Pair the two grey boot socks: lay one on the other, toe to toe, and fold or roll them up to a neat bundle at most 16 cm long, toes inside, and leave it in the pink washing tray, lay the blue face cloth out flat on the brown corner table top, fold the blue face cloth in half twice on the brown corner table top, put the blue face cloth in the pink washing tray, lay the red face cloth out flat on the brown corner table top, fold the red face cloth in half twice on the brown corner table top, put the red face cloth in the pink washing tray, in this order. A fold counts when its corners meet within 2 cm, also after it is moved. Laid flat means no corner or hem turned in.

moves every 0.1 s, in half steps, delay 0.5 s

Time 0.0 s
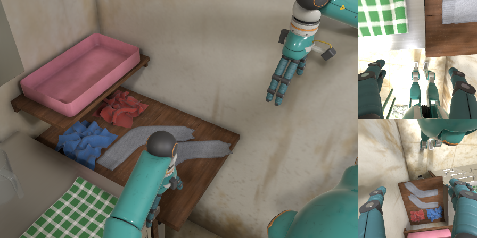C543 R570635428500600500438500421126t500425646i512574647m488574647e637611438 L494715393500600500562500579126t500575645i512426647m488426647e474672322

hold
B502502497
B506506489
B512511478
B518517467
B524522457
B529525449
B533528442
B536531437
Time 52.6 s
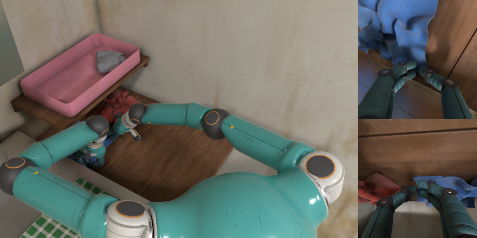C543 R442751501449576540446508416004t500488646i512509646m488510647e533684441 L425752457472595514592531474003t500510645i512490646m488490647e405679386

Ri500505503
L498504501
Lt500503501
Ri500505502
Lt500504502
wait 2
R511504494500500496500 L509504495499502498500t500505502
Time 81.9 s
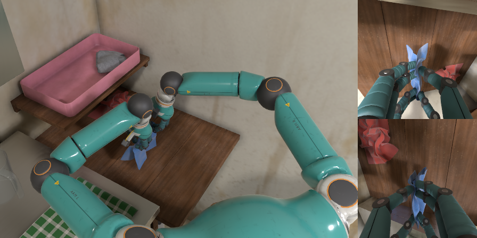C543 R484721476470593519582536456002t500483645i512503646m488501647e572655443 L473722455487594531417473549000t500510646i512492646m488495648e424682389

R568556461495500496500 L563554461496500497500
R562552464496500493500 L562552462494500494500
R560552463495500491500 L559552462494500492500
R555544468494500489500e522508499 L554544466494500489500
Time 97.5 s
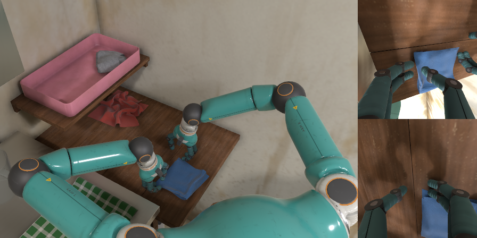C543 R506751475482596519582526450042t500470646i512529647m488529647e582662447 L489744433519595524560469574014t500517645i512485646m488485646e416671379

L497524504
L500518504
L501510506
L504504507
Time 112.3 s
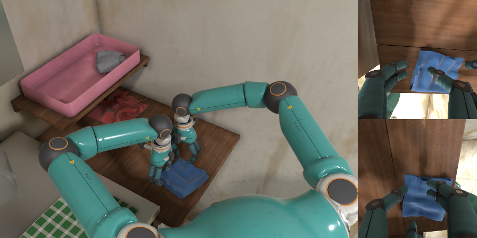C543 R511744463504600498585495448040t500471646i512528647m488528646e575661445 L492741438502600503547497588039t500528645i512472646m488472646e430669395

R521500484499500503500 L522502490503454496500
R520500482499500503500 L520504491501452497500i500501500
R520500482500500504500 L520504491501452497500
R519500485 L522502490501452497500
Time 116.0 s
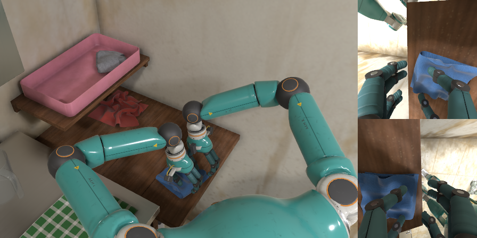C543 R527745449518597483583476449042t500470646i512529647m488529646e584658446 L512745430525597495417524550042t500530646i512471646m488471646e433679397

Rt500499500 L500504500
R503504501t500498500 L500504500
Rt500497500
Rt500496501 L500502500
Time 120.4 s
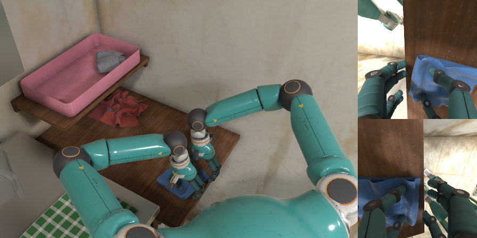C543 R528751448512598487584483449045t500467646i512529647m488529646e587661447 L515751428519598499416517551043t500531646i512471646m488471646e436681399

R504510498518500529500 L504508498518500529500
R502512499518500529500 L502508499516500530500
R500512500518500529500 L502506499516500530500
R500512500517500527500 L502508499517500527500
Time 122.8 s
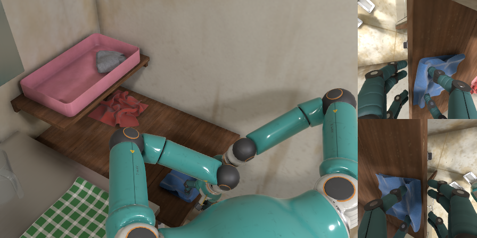C543 R531757446458589519576546454042t500470645i512529647m488529646e618667445 L519756425466589531424455546042t500530645i512471646m488471646e469678413

hold
L500502500
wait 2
L500502500
hold
Lt500499501
hold
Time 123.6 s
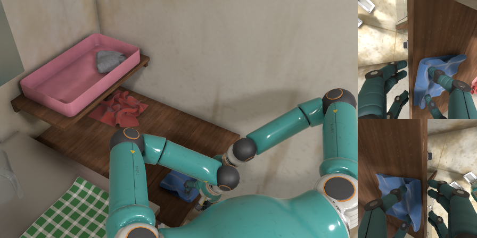C543 R531757446458589519576546454042t500470645i512529647m488529646e618667445 L519756424466589531424455546042t500530645i512471646m488471646e469678413

hold
R505504497t500505500i500495500m500495500 L502502499t500494500i500505500m500505500
R512504493 L511502494
R521504489t500501500i500495500 L519502490t500498499m500505500
R528504485i500495500m500495500 L525504484i500505500m500505500
R528504485i500495500m500495500 L525502484i500504500m500505500
R523504488t500501500i500495500 L521502489t500499499i500505500m500505500
R516504491i500495500m500495500 L514502492t500499500i500505500m500505500
R509504495i500495500m500495500 Li500504500m500505500
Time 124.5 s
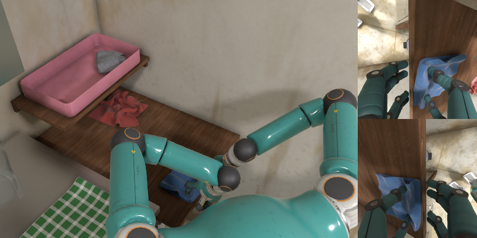C543 R532756445458589519576546454038t500471646i512525647m488525646e621667444 L521756424466589531424455546037t500529646i512475646m488475646e471679414

Ri500495500m500495500 L502500499t500499500i500505500m500505500
Rt500502499i500495500m500495500 Lt500499500i500505500m500505500
Ri500495500m500495500 Lm500505500
Rt500501499i500495500m500495500 Li500505500m500505500
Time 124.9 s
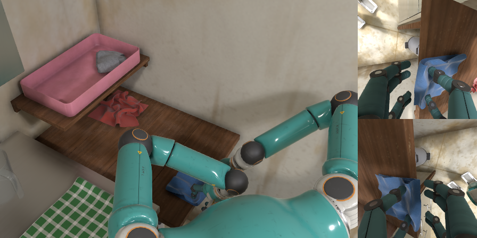C543 R537757442458589519576546454036t500468646i512521647m488521646e625667443 L525757421466589531424454546034t500531646i512479646m488479646e475680414

Ri500495500m500495500 Li500505500m500505500
Ri500495500m500495500 Li500505500m500505500
Rt500500501i500495500m500495500 Li500505500m500505500
Ri500495500m500495500 Li500505500m500505500
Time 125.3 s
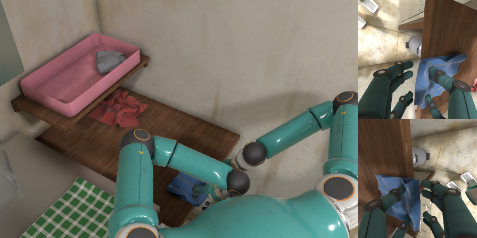C543 R538757442458589519576546454030t500467646i512514647m488515646e625667443 L526756420466589531424455546029t500532646i512485646m488485647e476680414

R500504500i500495500m500495500 Li500505500m500505500
R500504500i500495500m500495500 L500502500i500505500m500505500
Rt500501500i500494500m500494500 Li500505500m500505500
Rt500504499i500498499m500498499 Li500501500m500501500
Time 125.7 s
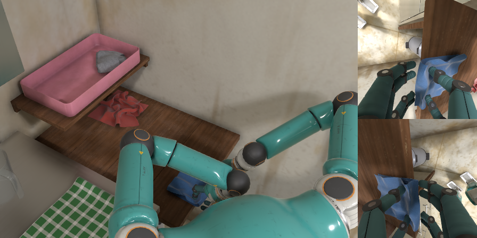C543 R538757442458589519576545454026t500467645i512510647m488510647e625667443 L526756420466589531424455546025t500532646i512490647m488490647e476680414

Rt500511498i500494497m500494497 Lt500493498i500503498m500503498
Rt500517496i500491495m500490495 Lt500487497i500507496m500507496
Rt500519495i500491495m500489494 Lt500482495i500510494m500511494
Ri500493496 Li500509496
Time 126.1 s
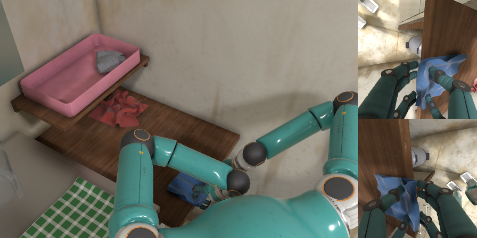C543 R538757441458589519576545454022t500466646i512504647m488505647e626667443 L526756420466589531424455546019t500532646i512495647m488496647e476680414

Rt500514497i500495498m500493497 Lm500507497
R503506501t500512497i500495498 L500504500t500488497
R501502502 L498500501
R499498503t500513497i500495498 L496496502i500504499m500504499
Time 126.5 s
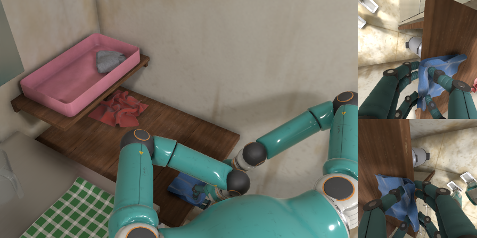C543 R538757442458589519576546454014t500469645i512498645m488501646e626667443 L526756420466589531424455546012t500528645i512499645m488500645e476680414

R497494504m500493497 L496494502t500488497
R496492502i500494498 L496494502i500505498m500505498
R496492502t500512496i500494497m500492496 L495492503t500488496i500506497m500506497
R496492502t500513496 L495492503t500488496
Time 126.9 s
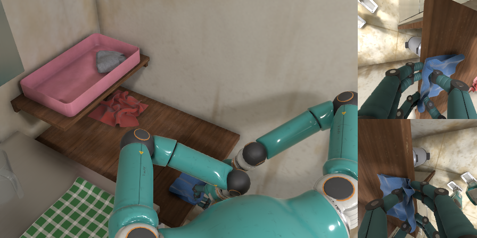C543 R538756441458589519576546454004t500474644i512495643m488496644e625667443 L526756421466589531424454546002t500524644i512505642m488505643e476679414

R497496504
hold
hold
R489482506501500497500 L489482506499500498500
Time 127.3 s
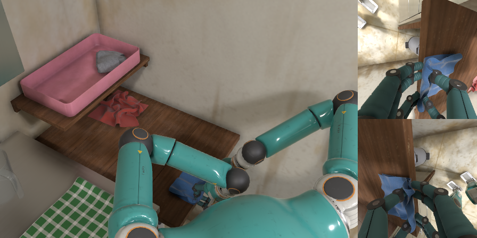C543 R537755442459589519576545453003t500476645i512495644m488497645e625666443 L526755421466589531424455547001t500523644i512504643m488505644e475679414

R477462512 L477462512500500496500
R465444519502502495500e466452505 L465444519502502495500
R459434524501502493500e456444503 L458436523502502495500
R455428526501502493500e453446500 L455432526501502493500
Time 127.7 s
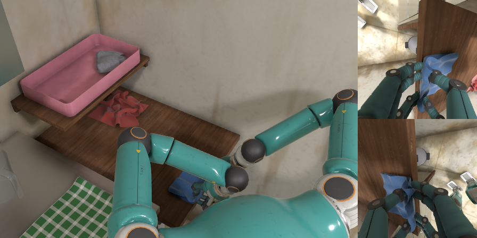C543 R537754442459589519576545453003t500476645i512495644m488497644e625666443 L525754421466589531424455547001t500522645i512505643m488505644e474678414

R453432527501502493500 L453432527
R450434529 L448434530500500496500
R445436532500500496500 L445436532500500496500
R443440533 L443442533498500496500
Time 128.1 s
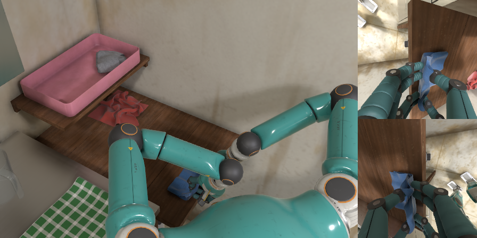C543 R532747445461590520577544453003t500477645i512496644m488497644e620660443 L520746424469590531423457547001t500522645i512505643m488505644e467673413

R441444534498500496500 L442444536
R440452537 L438450538
R438460538501500502500 L437460539e456476465
R442476536502500504500 L442476536501500502500e463482470
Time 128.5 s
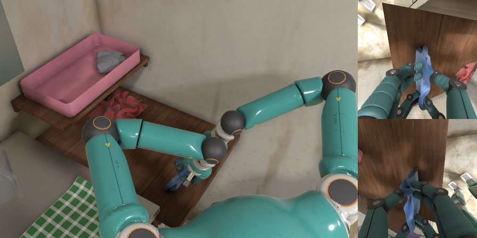C543 R522731451465591521578541453003t500477645i512496644m488497644e611649443 L510731430473591532422460547001t500522645i512505643m488505644e452662408

R446488531502500504500 L448488530502500504500
R459496524502500504500 L457494525502500504500
R469494519 L467494520
R483498511 L482498509501500502500
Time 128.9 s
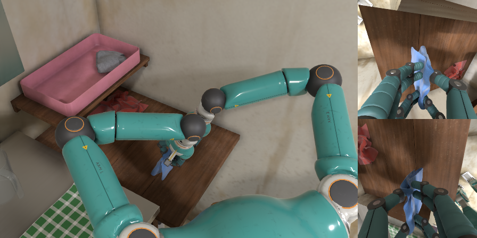C543 R507718460468593520579538452003t500477645i512496644m488497644e596645444 L495718439475592531421462548001t500522645i512505643m488505644e437654398

L495500503
hold
hold
hold
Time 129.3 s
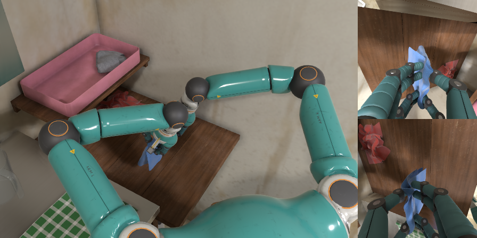C543 R497715466466592520578540453003t500477645i512496644m488497644e589647444 L485715445473591532422460548001t500522645i512505643m488505644e433653394

hold
hold
hold
hold
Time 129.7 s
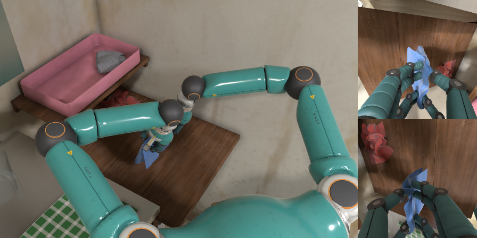C543 R495715467465591521578541453003t500477645i512496644m488497644e587647444 L483714446473591532422460548001t500522645i512505643m488505644e432653394

hold
hold
R507518496502502504500e509498500 L509518495502500504500
R516538491504502507500 L518540491506500506500
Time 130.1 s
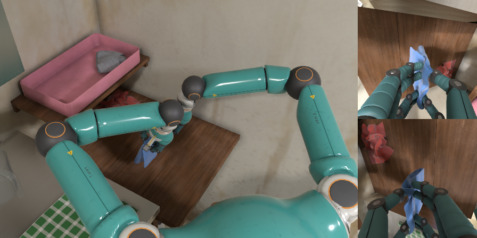C543 R495715467465591521578541453003t500477645i512496644m488497644e588647444 L483714446473591532422460548001t500522645i512505643m488505644e432653394

R526554486505500509500 L528556485506500508500
R533560482505500509500 L534562479505500509500
R541558476504500507500 L541560476504500507500
R548554472503500505500 L548554472
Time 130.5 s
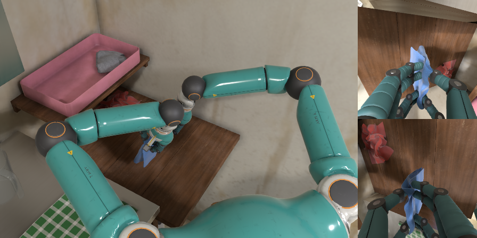C543 R495715467465591521578541453003t500477645i512496644m488497644e588647444 L483714446473591532422460548001t500522645i512505643m488505644e432653394

R552552470502500504500 L551552468502500504500
R552550470 L551552468
R552548470e537518501 L552548470e552530529
R552544470e536516499 L552544470
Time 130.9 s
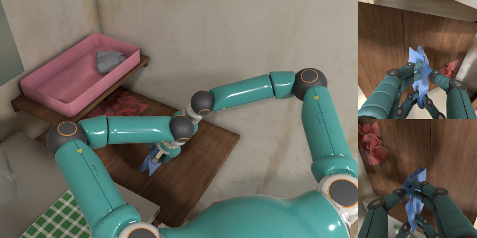C543 R500725465460588524575547454003t500477645i512496644m488496644e594650445 L488726443468588536424453546001t500522645i512505643m488505644e437659399

R548536472 L548534472499500498500
R541528476499500498500 L540528474498500496500
R534522479498500496500 L533522478498500496500
R526512486498500496500 L525512484498500496500
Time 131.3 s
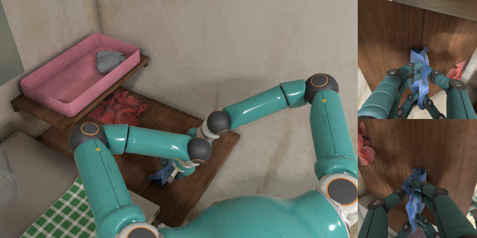C543 R513738457458587525574549455003t500477645i512496644m488496644e605656446 L501739436465586537426450545001t500522645i512505643m488505644e451669408

R514506492 L514504492
L505502497
hold
hold
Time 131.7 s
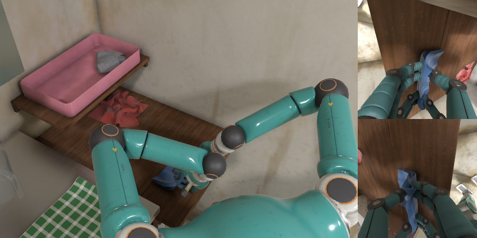C543 R522745451458587525574549455003t500477645i512496644m488496644e611659446 L510745430466587537425452545001t500522645i512505643m488505644e458673411

R505474497495500491500 L504474498495500491500
R511450494490500481500 L508448494489500483500
R514434492486500474500e481424485 L510434490485500476500
R519434490484500470500e478432485 L517434489483500473500
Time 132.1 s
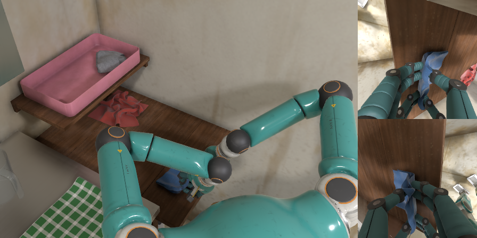C543 R525747449459588524575547454003t500477645i512496644m488496644e614660445 L514747428468587536424453546001t500522645i512505643m488505644e461675411

R523442488483500468500e479446486 L520442487482500471500
R525454484480500467500 L524456485481500469500
R525458484480500467500 L525462484481500469500
R524464485480500467500 L524464485481500469500
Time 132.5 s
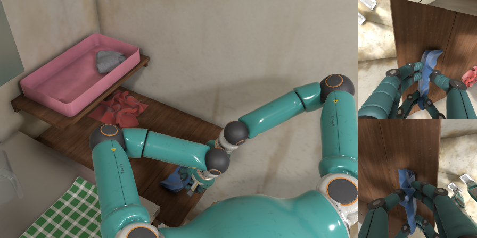C543 R527740448468593520579538452003t500477645i512496644m488497644e612654444 L515740427475592531421462548001t500522645i512505643m488505644e457672410

R519474490480500467500i500493496 L518472488480500467500
R512484493481500469500 L511486494480500467500
R498500501482500471500 L496502502481500469500
R486516508483500473500 L486518508481500469500
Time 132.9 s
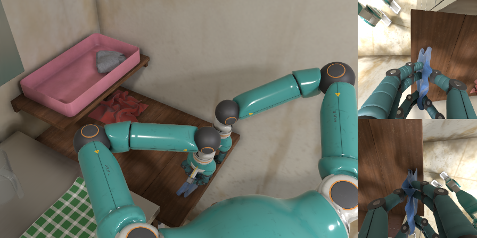C543 R532728445490599507585512448003t500477645i512496644m488497645e608642442 L521728424497598518415488552001t500522645i512505643m488505644e448669407

R473530517486500474500 L472532515482500471500
R460538524488500477500 L459538524484498475500
R448546530491500482500 L447544533488500482500
R440550537494500489500 L440550537493500488500
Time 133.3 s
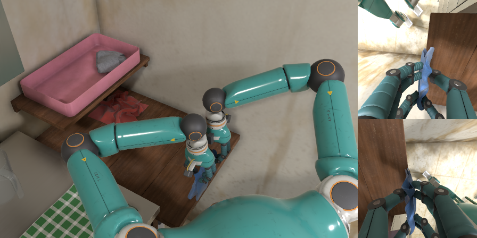C543 R536723443513599492584485449003t500477644i512496645m488497645e600640441 L525723421521598504416516551001t500522645i512505643m488505644e441673403

R437552539497500495500 L438552538
R438552538499500498500 L438552536
R444548535 L443548533500500500500
R449542532 L450540529
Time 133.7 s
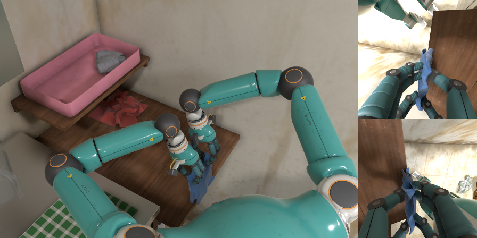C543 R528731447533593480579462452002t500478644i512497645m488497645e577651443 L516731426542590490422541547001t500522645i512505643m488505644e428686393

R458530527 L460530524
R467520520 L469520519
R483510511 L483508511
L495502503
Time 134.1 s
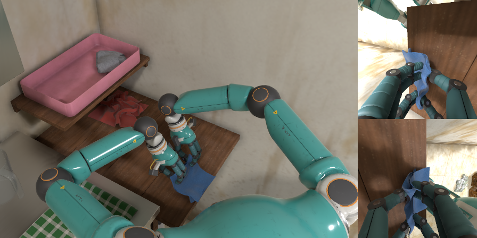C543 R516741454535591479578459453002t500478644i512497645m488497645e563662441 L504741433544589489423544546001t500522645i512505643m488505644e425691388

hold
hold
Ri500505500m500505500
hold
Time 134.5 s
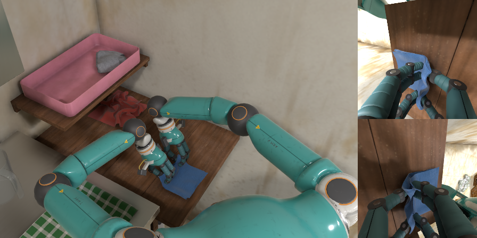C543 R508747459535591479578459453002t500478644i512497645m488497645e550673435 L496747438545589489423544546001t500522645i512505643m488505644e424693386

Ri500505500m500505500
Ri500505500m500505500
Ri500506500m500505500
Ri500506500m500506500
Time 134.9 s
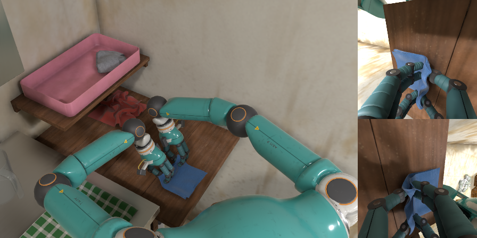C543 R508747460535591480578459452003t500478644i512498645m488498645e549674434 L496747438544589489423544546001t500522645i512505643m488505644e424693386

Ri500507501m500507501
Ri500508501m500507501
Ri500508501m500508501
Ri500508501m500508501
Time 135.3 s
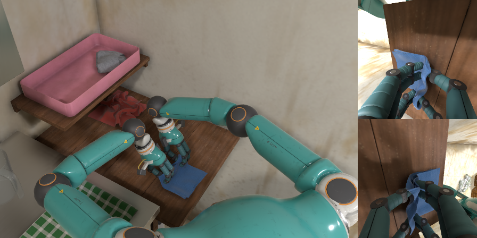C543 R508747460535591480578459452004t500485642i512506646m488506646e549674434 L496747438544589489423544546001t500522645i512505643m488505644e423693386

Ri500509501m500508501
Ri500509501m500508501
Ri500509501m500508501
Ri500509501m500508501
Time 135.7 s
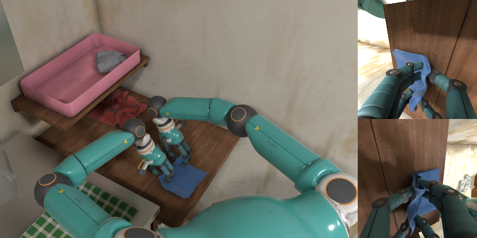C543 R508747460535591480578459452009t500488641i512514647m488514647e549674434 L496747438544589489423544546001t500522645i512504644m488505644e423693386

Ri500508500m500508500
Ri500508500m500507500
Rt500485505i500495498m500497498
R503498501501500506500t500477504i500502498m500503498
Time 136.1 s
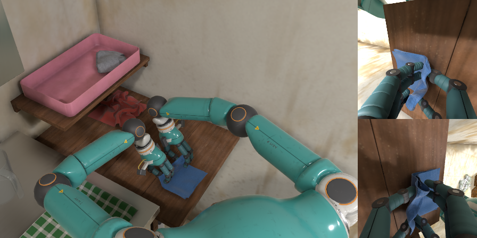C543 R508747460535591480578459452019t500489641i512525648m488524648e549674434 L496747438544589489423544546001t500522645i512504644m488505644e423693386

R505496502505500513500t500476504i500504499m500505499
R504498500507500512500
R504502498505500509500i500504500
R502504499505500509500
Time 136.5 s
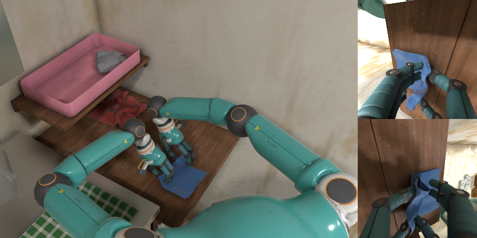C543 R508747460535591480578459452027t500489641i512533648m488531648e549674434 L496747438544589489423544546001t500522645i512504644m488505644e423693386

R502504499505500509500 L500500500
R504504498504500507500
R504504498504500507500
R502506499505500509500
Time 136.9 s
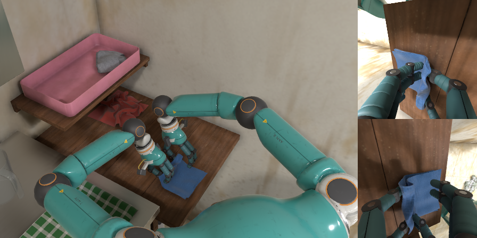C543 R509747460528595483581468451055t500464646i512535647m488535647e557669439 L496747438544589489423544546001t500522645i512504644m488505644e423693386

R502506499505500509500
R504506498504500507500
R504506498504502507500
R502506499505500509500e515486503
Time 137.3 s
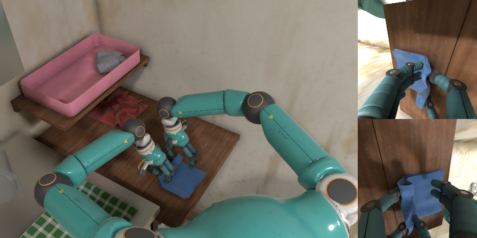C543 R509748460522596486583474450056t500463646i512536647m488536647e561667441 L496747438544589489423544546001t500522645i512504644m488505644e423693386

R502506499505500509500e514488504
hold
hold
hold
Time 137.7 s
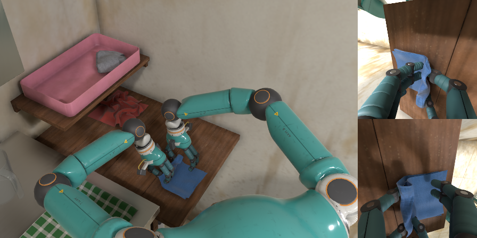C543 R510749459517598489584480449056t500463646i512536647m488536647e565665442 L496747438544589489423544546001t500522645i512504644m488505644e423693386

hold
R501504502507500510500
R503508501514500517500
R504506498514500517500
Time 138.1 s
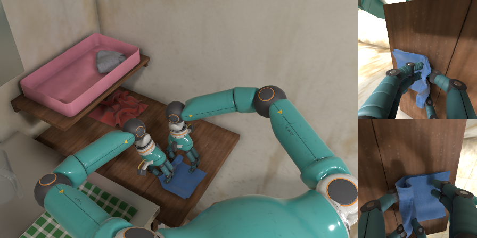C543 R510750459512599492585485449056t500463646i512536647m488536647e568663443 L496747438544589489423544546001t500522645i512504644m488505644e424693386

R502504499511500517500
R500502500
hold
hold
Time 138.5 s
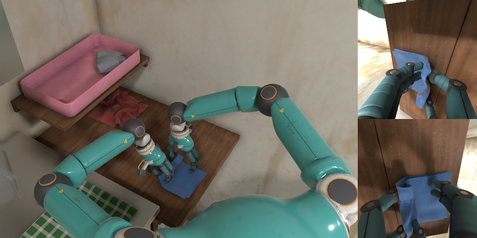C543 R510751459506600497585494448056t500463646i512536647m488536647e572661444 L496747438544589489423544546001t500522645i512504644m488505644e424693386

R503500496t500496500i500504500m500504500
R504500495t500495500i500506500m500506500
R504500495t500495500i500505500
R504500495
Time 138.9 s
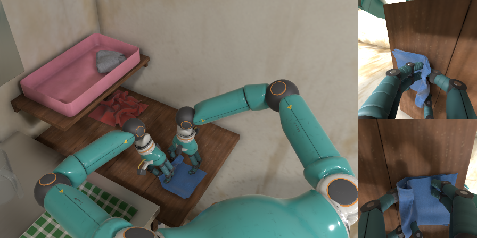C543 R510752459498600502586503448056t500463646i512536647m488536647e576660445 L496747438544589489423544546001t500522645i512504644m488505644e424693386

R503500496
hold
hold
R504500498t500496500i500505500m500504500
R505500497t500494500i500506500m500506500
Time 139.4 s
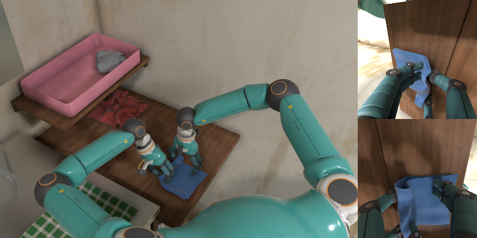C543 R511752459498600502586503448064t500459646i512540647m488540647e577659445 L496747438544589489423544546001t500522645i512504644m488505644e424693386

R505500497t500495500
R504500495
hold
hold
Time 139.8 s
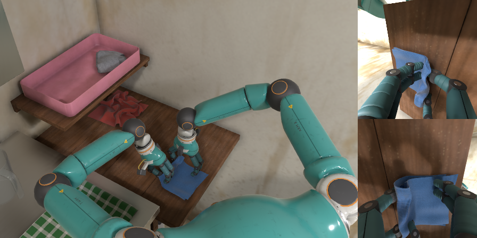C543 R511752458498600502586502448068t500457646i512541647m488542647e577659445 L496747438544589489423544546001t500522645i512504644m488505644e424693386

R500500500
hold
Rt500498500i500502500m500502500
R503500496
